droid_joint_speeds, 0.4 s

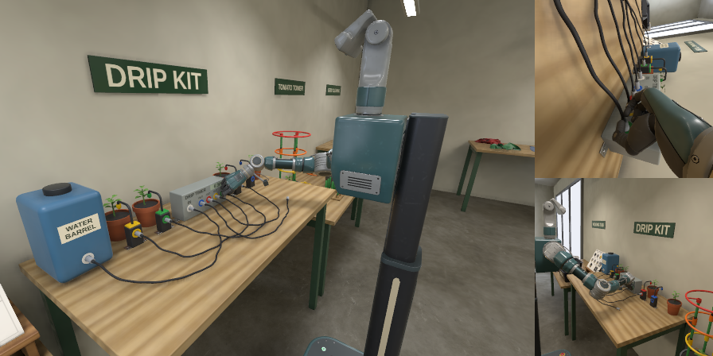R joints 46 36 -50 77 85 -44 -94, 677 -101 45, 67 8 -74, -8 100 3, 3, tips 23 34 105, 18 61 107, 7 44 70, -10 41 61, -22 40 55. Torso joints 742. Base. Camera -80 774 513, 48 -82 -31, -86 -51 2

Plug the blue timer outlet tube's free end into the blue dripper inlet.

[0.05, 0.17, -0.01, 0.32, -0.15, -0.09, 0.31, 0.87, -0.006, -0.002, 0.000, -0.001, 0.003, -0.001, 0.000, -0.001, 0.004, 0.000, 0.000, 0.000, 0.003, -0.003, 0.009, 0.000, 0.000, 0.000, 0.000]
